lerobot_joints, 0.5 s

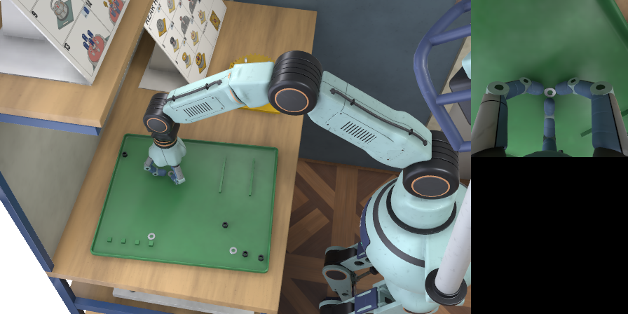R joints 2 46 72 0 54 163, 600 -26 3, 0 0 -100, -97 -25 0, 22, tips 0 -19 132, 16 10 132, -16 9 132. Torso joints 274. Base. Camera 290 795 1255, 9 -59 -81, -98 -17 1
{"j1.pos": 2.4, "j2.pos": 46.3, "j3.pos": 71.9, "j4.pos": 0.3, "j5.pos": 54.0, "j6.pos": 163.0, "grip.pos": 15, "thumb_x.pos": 0.0, "thumb_y.pos": -18.8, "thumb_z.pos": 132.4, "index_x.pos": 16.4, "index_y.pos": 9.6, "index_z.pos": 132.3, "middle_x.pos": -16.3, "middle_y.pos": 9.3, "middle_z.pos": 132.3, "t1.pos": 274.2, "forward.pos": 0.0, "left.pos": 0.0, "turn_left.pos": 0.0}

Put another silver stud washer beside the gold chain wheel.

{"j1.pos": 2.4, "j2.pos": 46.4, "j3.pos": 71.8, "j4.pos": 0.3, "j5.pos": 54.0, "j6.pos": 163.1, "grip.pos": 7, "thumb_x.pos": 0.0, "thumb_y.pos": -11.5, "thumb_z.pos": 132.2, "index_x.pos": 10.2, "index_y.pos": 6.4, "index_z.pos": 132.3, "middle_x.pos": -10.1, "middle_y.pos": 6.1, "middle_z.pos": 132.2, "t1.pos": 274.1, "forward.pos": 0.0, "left.pos": 0.1, "turn_left.pos": 0.0}
